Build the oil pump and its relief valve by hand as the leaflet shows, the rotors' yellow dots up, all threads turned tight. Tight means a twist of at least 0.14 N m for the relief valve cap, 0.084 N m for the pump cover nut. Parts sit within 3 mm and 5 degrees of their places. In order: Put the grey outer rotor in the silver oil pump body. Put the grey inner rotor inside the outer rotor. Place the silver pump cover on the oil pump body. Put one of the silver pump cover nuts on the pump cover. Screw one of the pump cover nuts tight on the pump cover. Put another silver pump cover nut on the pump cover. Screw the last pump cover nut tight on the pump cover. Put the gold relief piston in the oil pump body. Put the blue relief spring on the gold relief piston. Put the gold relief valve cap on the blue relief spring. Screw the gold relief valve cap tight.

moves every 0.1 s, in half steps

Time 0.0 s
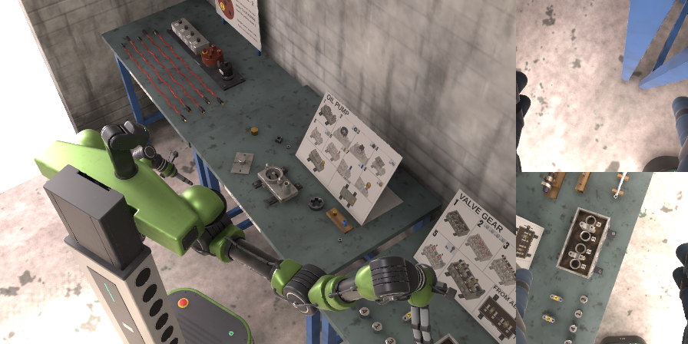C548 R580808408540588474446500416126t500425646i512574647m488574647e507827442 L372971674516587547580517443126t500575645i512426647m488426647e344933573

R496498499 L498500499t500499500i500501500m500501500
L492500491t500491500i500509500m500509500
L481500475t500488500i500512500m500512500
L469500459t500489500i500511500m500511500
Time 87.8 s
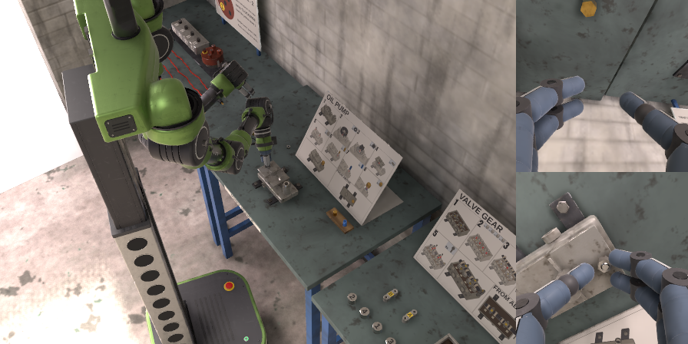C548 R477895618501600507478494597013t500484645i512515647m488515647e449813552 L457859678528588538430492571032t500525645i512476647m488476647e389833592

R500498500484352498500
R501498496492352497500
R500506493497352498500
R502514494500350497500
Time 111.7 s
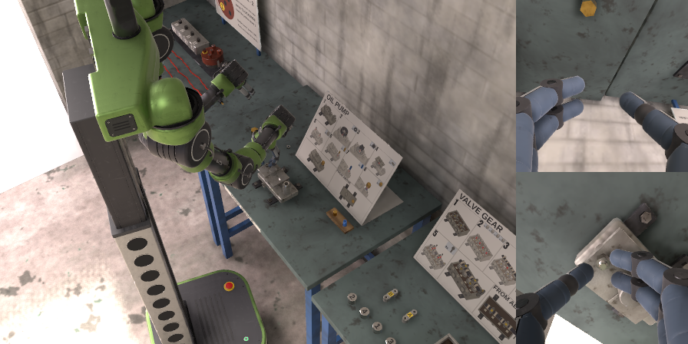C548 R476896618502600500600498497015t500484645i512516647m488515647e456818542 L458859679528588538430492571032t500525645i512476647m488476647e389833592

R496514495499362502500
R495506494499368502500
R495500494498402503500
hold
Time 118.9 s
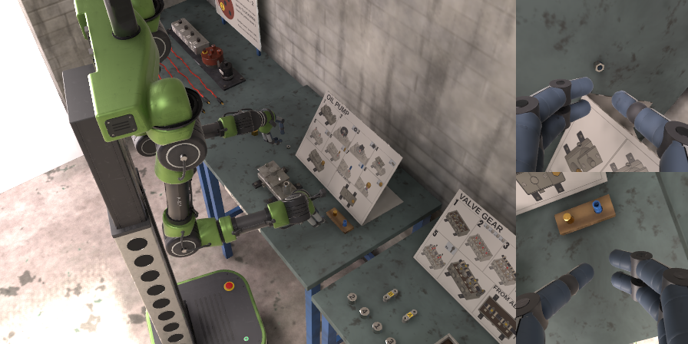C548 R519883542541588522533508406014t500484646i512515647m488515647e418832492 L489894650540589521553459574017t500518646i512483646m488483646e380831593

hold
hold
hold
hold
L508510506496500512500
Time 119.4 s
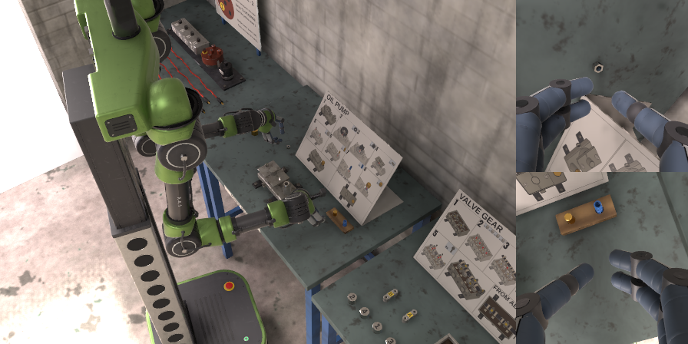C548 R519883543541588522533508406014t500484646i512515647m488515647e418832492 L489894651540589521553459574017t500518646i512483646m488483646e381831593

L517520510489500524500
L531532518480500540500
R500500500 L540540523473502550500
L540548523470502553500
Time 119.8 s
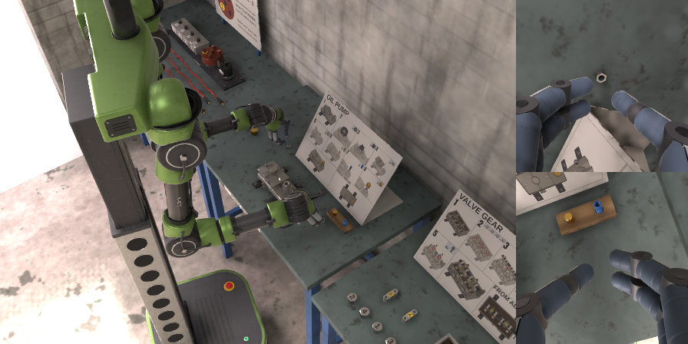C548 R519883543542588522533508406014t500484646i512515647m488515647e418832492 L493900654521597512559478578017t500518646i512483646m488483646e392833597

L537552521473502550500
L525556514479502537500
L516554509488500523500
L505548504493500512500
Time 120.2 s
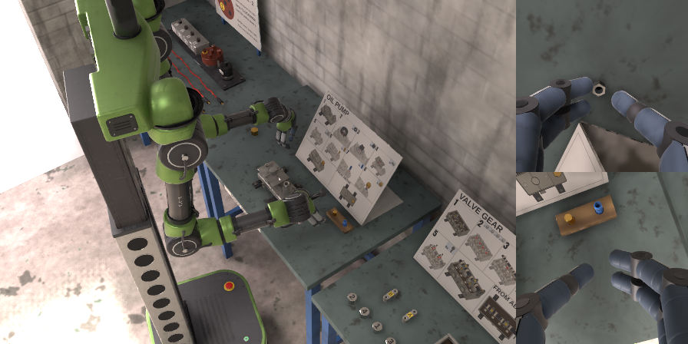C548 R520883543541588522533508406014t500484646i512515647m488515647e418832492 L497908656502600502562498578017t500518646i512483646m488483646e409833605

L500538500
L498524499
hold
L500504500
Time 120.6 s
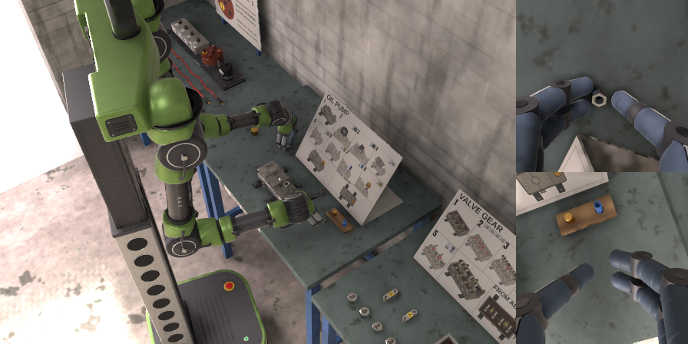C548 R519883543542588522533508406014t500484646i512515647m488515647e418832492 L497913656500600500562500578017t500518646i512483646m488483646e412833607

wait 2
Lt500501499
Lt500495499i500504500m500504500
Lt500494499i500505500
L498500499500502500500t500495500m500505500
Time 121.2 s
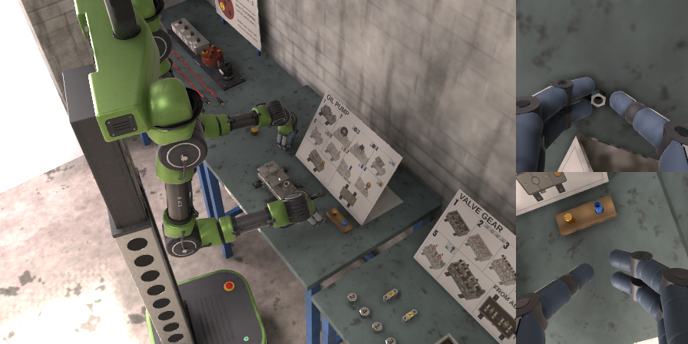C548 R519883543541588522533508406014t500484646i512515647m488515647e418832492 L497913656500600500562500578014t500516645i512485646m488484646e412833607

Lt500496500i500505500m500505500
L498498499500500500500t500496500i500505500m500505500
Lt500496500i500505500m500505500
Lt500501500i500505500m500501500
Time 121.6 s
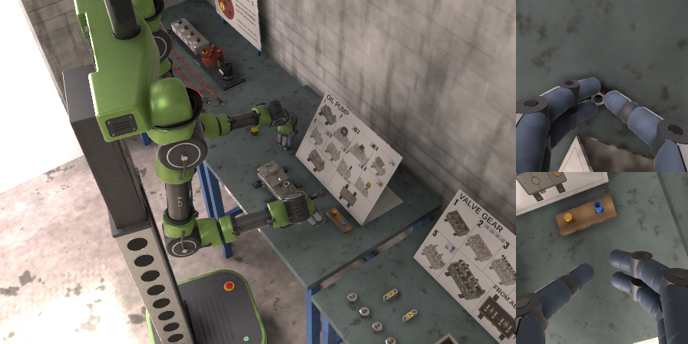C548 R519883543541588522533508406014t500484646i512515647m488515647e418832492 L497913656499600500562500578004t500511645i512490647m488489647e412833607

Li500506500
Lt500496498i500503498m500503498
Lt500491497i500503498m500506498
L498496499t500490497m500505498
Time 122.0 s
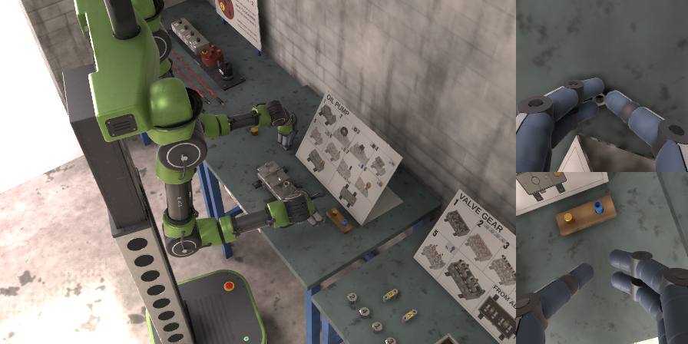C548 R519883543541588522533508406014t500484646i512515647m488515647e418832492 L497913656499600500562500578002t500511645i512493647m488490646e412833607

L498484499t500492497
L498468499i500505498m500506498
L498456499
L498452499
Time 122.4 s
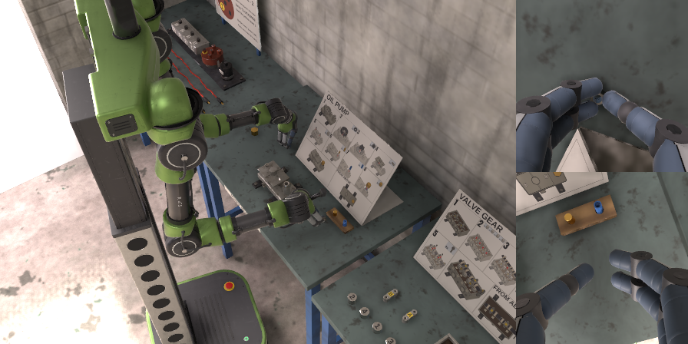C548 R519883543541588522533508406014t500484646i512515647m488515647e418832492 L498910656500600500562500578001t500509645i512492647m488490647e411833606

L498464499
Li500506497
hold
Lm500507497
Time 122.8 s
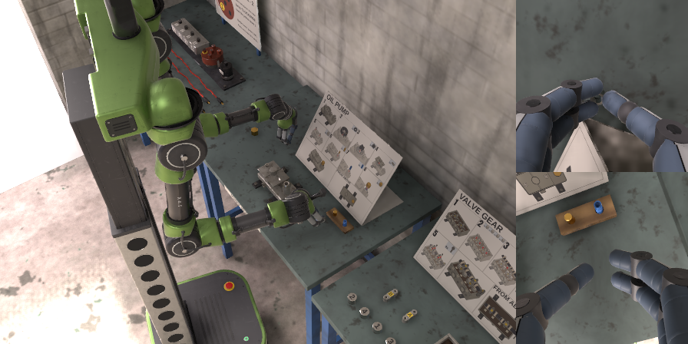C548 R519883543541588522533508406014t500484646i512515647m488515647e418832492 L498905656500600500562500578001t500509645i512492646m488490647e410833606

Lt500493497
hold
L498492499501500498500
L498468496502500494500
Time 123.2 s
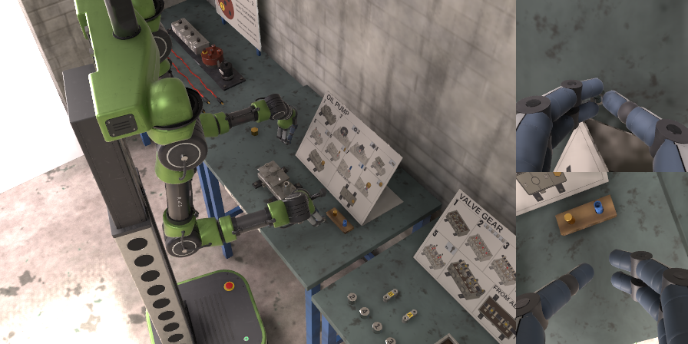C548 R519883543541588522533508406014t500484646i512515647m488515647e418832492 L498905656500600500562500578001t500509645i512492646m488490646e410833606

L500438490506502489500t500492497
L504410481510506477500m500507497
L508396469515508466500
L511404458521510456500t500492496i500506497
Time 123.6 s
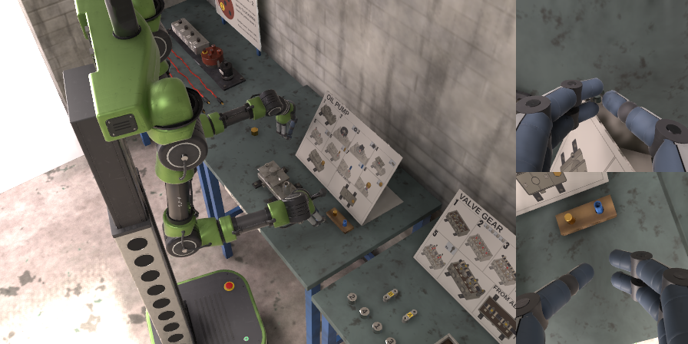C548 R519883543541588522533508406014t500484646i512515647m488515647e418832492 L499894654509599505563490577001t500509645i512492646m488490646e403833603

L513422452524512448500
L513448452525512446500
L513468457523512452500
L508484469515508466500
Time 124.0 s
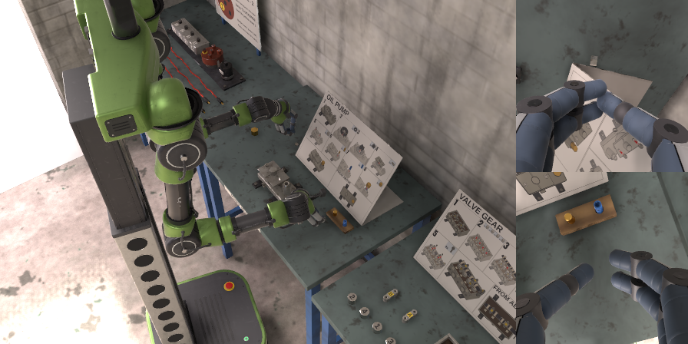C548 R519883543542588522533508406014t500484646i512515647m488515647e418832492 L501884647536592516561464570000t500504642i512495644m488495644e390833597

L504494481509506482500t500497499i500503499
Lt500501503i500500502m500500502
hold
Li500501502m500501502
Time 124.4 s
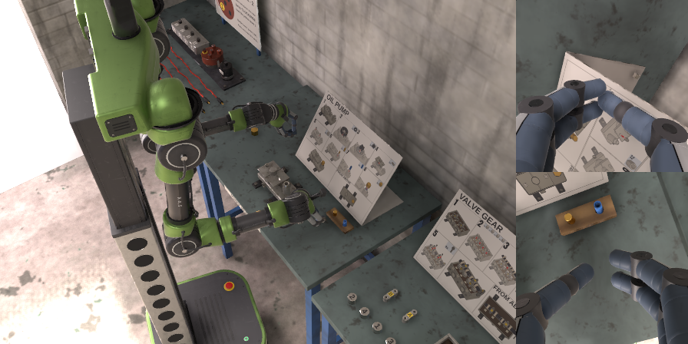C548 R519883543541588522533508406014t500484646i512515647m488515647e419832492 L503883645543588519560456567000t500505645i512495646m488494646e386833596

Lt500499499i500502499m500501499
L497498500t500494497i500505498m500505498
Lt500491496i500507497m500507497
Lt500498500i500502500m500502500
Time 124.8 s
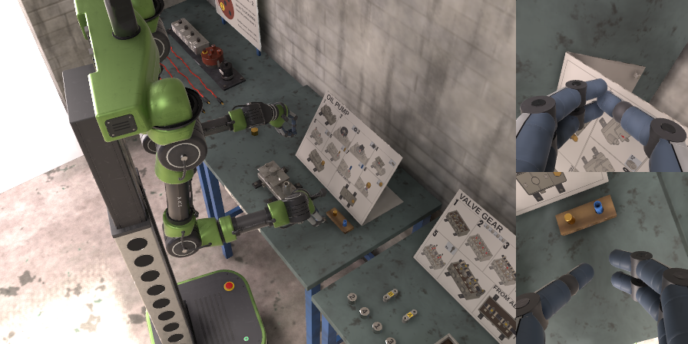C548 R519883543541588522533508406014t500484646i512515647m488515647e419832492 L502883645543588519560456567000t500504644i512496646m488496646e386833596

hold
hold
R498498499
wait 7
L496498502492486497500i500501499m500501499
L495496504485472494500t500505500i500495500m500495500
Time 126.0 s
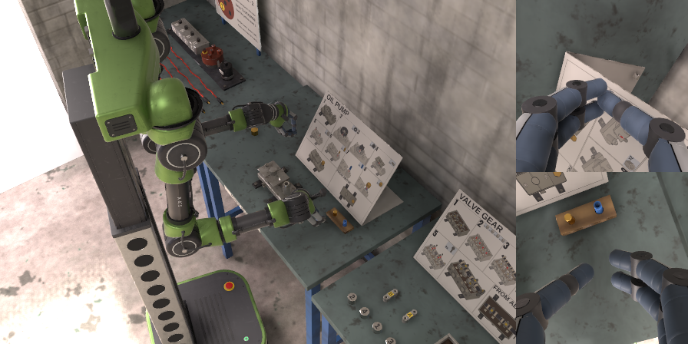C548 R519883543541588522533508406014t500484646i512515647m488515647e419832492 L502883646543588518558457570000t500505645i512496647m488495646e386833596

L494494508477456490500t500516501i500483501m500483501
L490492513472444487500t500520500i500479500m500479500
L490492517466436485500t500522500i500481500m500480500
L487492520465434483500i500486500m500487500
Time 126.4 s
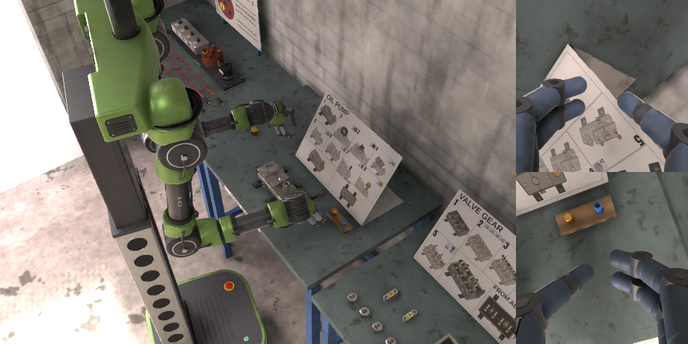C548 R519883543541588522533508406014t500484646i512515647m488515647e419832492 L501882648544588517532467589033t500526645i512476647m488475647e388833597

L486492522464432485500i500492500
L485494524464432485500
L486494525462432484500
L485496526461432485500
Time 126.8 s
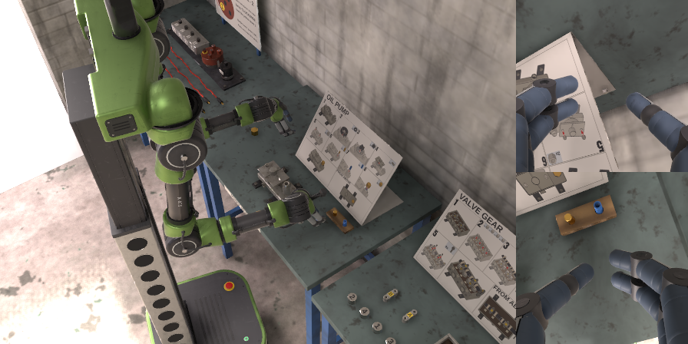C548 R519883543541588522533508406014t500484646i512515647m488515647e419832492 L499881651546587516495485599043t500531645i512470647m488471647e392833598

L485498526461434485500
L487498528461434485500
L487498528460434487500
L488498529460434487500
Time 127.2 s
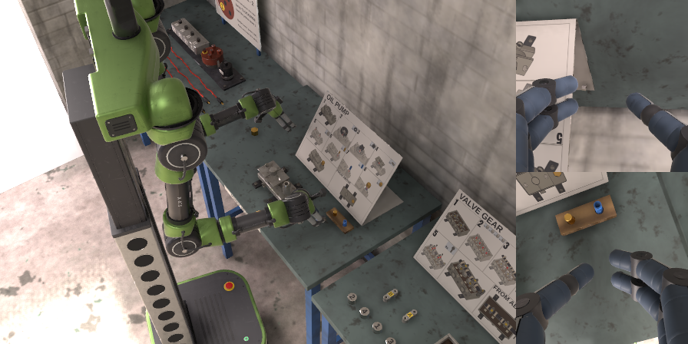C548 R519883543541588522533508406014t500484646i512515647m488515647e419832492 L498881655547587514464505593044t500531645i512470647m488471647e397834600

L490498527460434487500
L491500528458434489500
L491500528458434489500
L494500528458434489500
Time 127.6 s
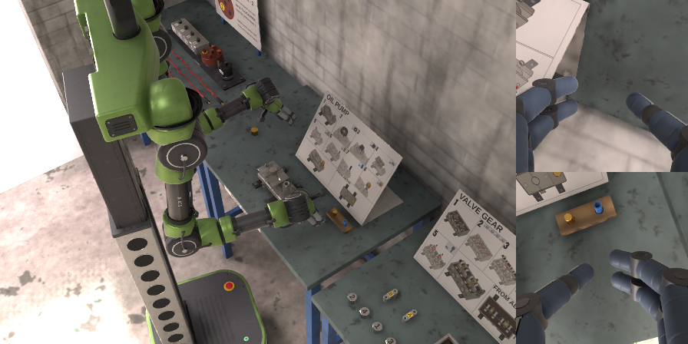C548 R519883543541588522533508406014t500484646i512515647m488515647e419832492 L496881660549586512432530567044t500531645i512470647m488471647e403833603

L495500526458434489500
L497500528458434489500
L500500527456436489500
L502502527456436489500
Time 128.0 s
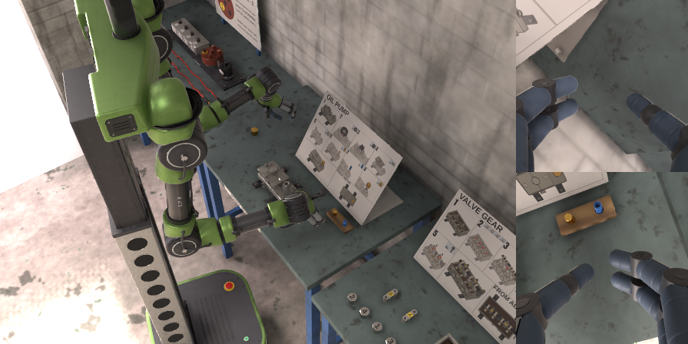C548 R519883543541588522533508406014t500484646i512515647m488515647e418832492 L496882664551586510417546531044t500531645i512470647m488471647e409833607

L505502526456436489500
L507502528456436492500
L510502527456436492500
L511502526454436491500
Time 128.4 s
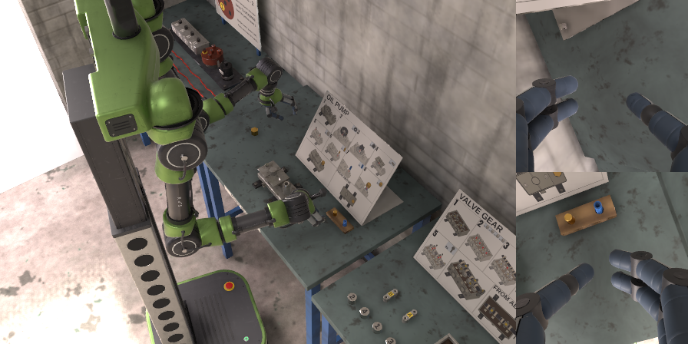C548 R519883543541588522533508406014t500484646i512515647m488515647e418832492 L498882669552585507416553489044t500531645i512470647m488471647e415831613

L514504525454436491500
L515504524453436492500
L516506525453438492500
L518506523453438492500
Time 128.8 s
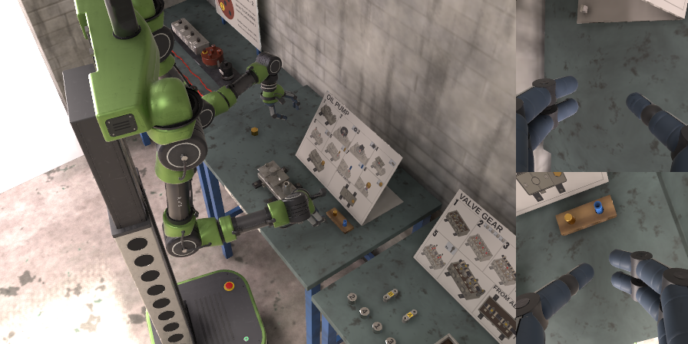C548 R519883543541588522533508406014t500484646i512515647m488515647e418832492 L501884673554584505429549449044t500531645i512470647m488471647e419830619

L520508523453438492500
L523506522453438492500
L523508522454436495500
L524510521454436495500
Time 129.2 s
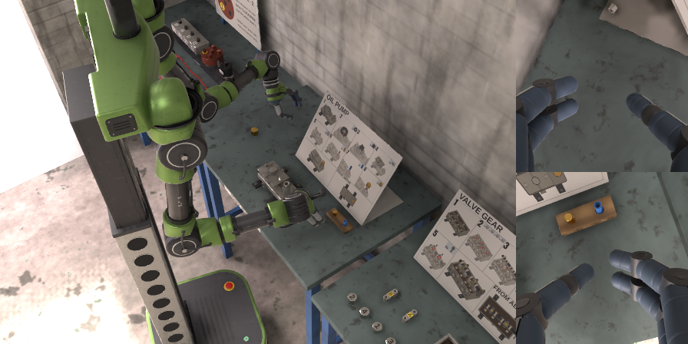C548 R519883543541588522533508406014t500484646i512515647m488515647e418832492 L504885676556583503450536421044t500531645i512470647m488471647e422827625

L524512521451438495500
L526514519452438494500
R498500499 L524514518451438495500
L524518515452438497500
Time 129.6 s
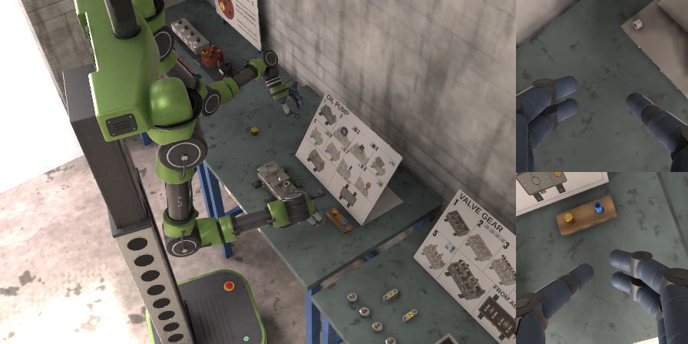C548 R519883543541588522533508406014t500484646i512515647m488515647e418832492 L509888679557582500486510402044t500531645i512470647m488471647e424825631

L520520513452438497500
L519524512454438498500
L514526508458444499500
L510522507464452498500
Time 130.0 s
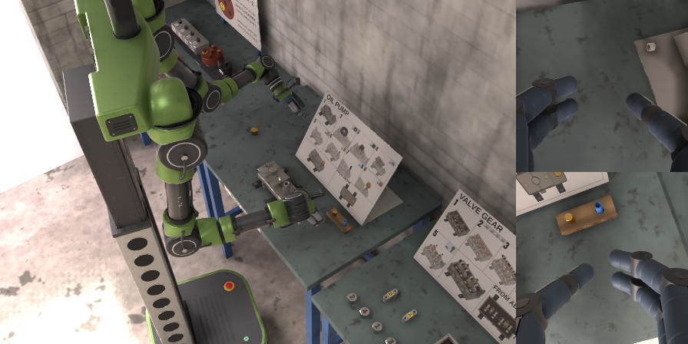C548 R519883543542588522533508406014t500484646i512515647m488515647e418832492 L512892682558581499518486403044t500531645i512470647m488471647e425824634

L505516504477468498500
hold
L498502499
hold
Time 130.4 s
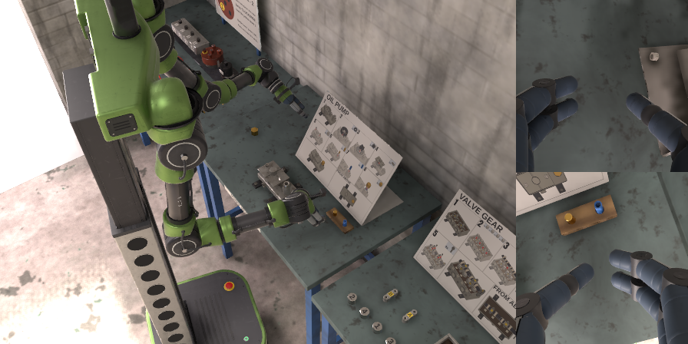C548 R519883543542588522533508406014t500484646i512515647m488515647e418832492 L512893682559581499528478406044t500531645i512470647m488471647e425823634

L497498498500500500500
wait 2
L500496497
R498498499
Re502512501 Le500512497
Re500518500 Le498522496
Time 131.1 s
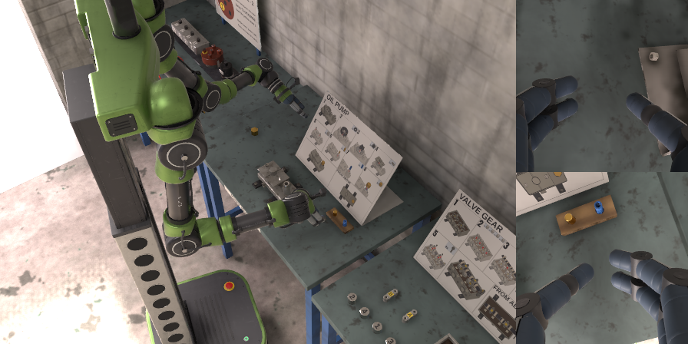C548 R519883543542588522533508406014t500484646i512515647m488515647e418833492 L512893682559581499528478406044t500531645i512470647m488471647e425824634

Re502526501 Le495530494
Re502530501 Le495534494
Re502534501 Le495538494
R498496496e503538500 Le493544492
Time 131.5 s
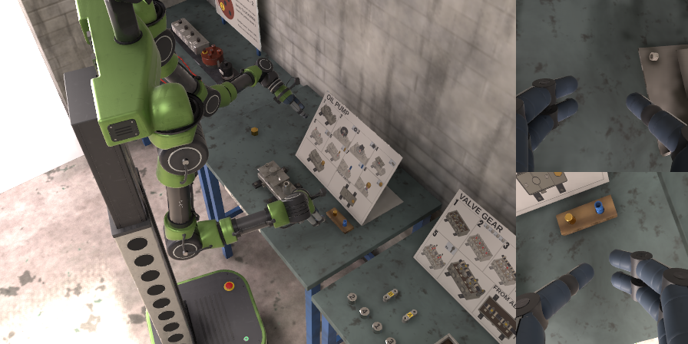C548 R519883543541588522533508406014t500484646i512515647m488515647e418837492 L512893682559581499528478406044t500531645i512470647m488471647e424829633

Re504544501 Le493548492
Re506548502 L498496499e495552494
R498498499e509552502 Le495554494
Re509556502 Le496556495
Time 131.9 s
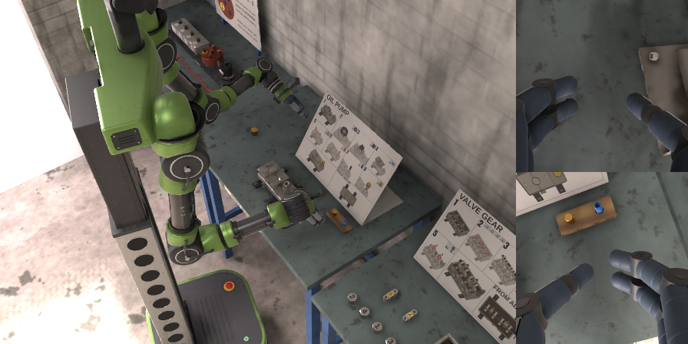C548 R519883543542588522533508406014t500484646i512515647m488515647e419844492 L512893682559581499528478406044t500531645i512470647m488471647e423837632

Re510558503 Le496558495
Re512560504 Le498560496
Re515560504 Le500560497
Re516560505 Le498558499
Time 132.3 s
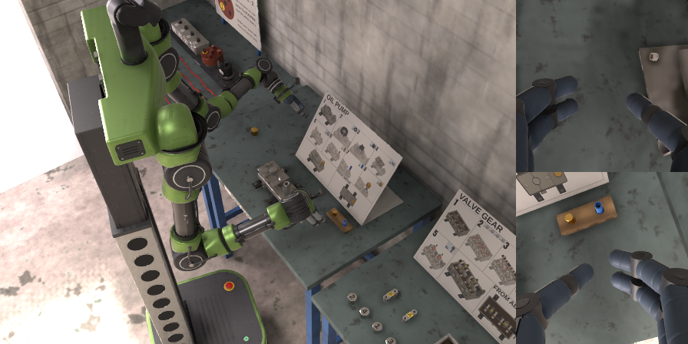C548 R519883543542588522533508406014t500484646i512515647m488515647e420853492 L512893682559581499528478406044t500531645i512470647m488471647e422846631

Re516560505 Le500558500
Re519560504 Le502556501
Re521560506 Le503556502
Re524560505 Le502556504
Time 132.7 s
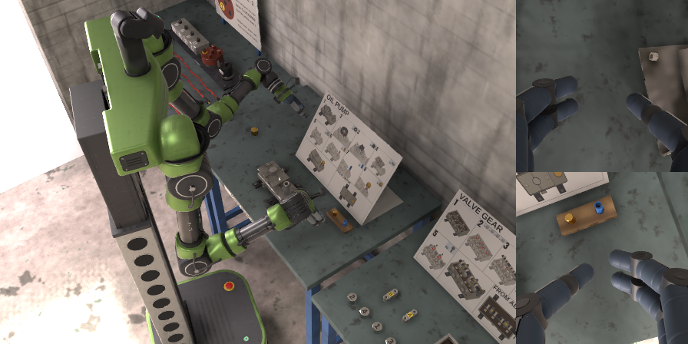C548 R519882543542588522533508406014t500484646i512515647m488515647e423862493 L512893682559581499528478406044t500531645i512470647m488471647e422855631

Re525560506 Le504556505
Re527560508 Le505554506
Re530560507 Le505554506
Re531560508 Le507554508
